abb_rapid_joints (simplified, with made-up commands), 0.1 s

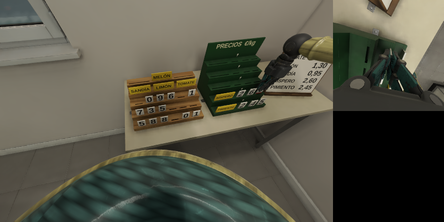R joints 117 48 55 92 -72 -76 -84, 803 -339 120, -1 0 -100, -87 -50 1, 4. Torso joints 541. Base. Head 18 53. Camera 121 22 601, 57 19 -80, 31 -95 0
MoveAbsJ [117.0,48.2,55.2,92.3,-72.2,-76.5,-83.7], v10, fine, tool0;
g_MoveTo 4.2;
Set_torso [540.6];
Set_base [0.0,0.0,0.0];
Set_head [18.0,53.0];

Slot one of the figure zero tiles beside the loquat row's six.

MoveAbsJ [116.6,48.2,54.9,92.5,-72.4,-75.8,-83.5], v80, fine, tool0;
g_MoveTo 0.0;
Set_base [-0.1,0.0,0.0];
Set_head [18.1,52.9];
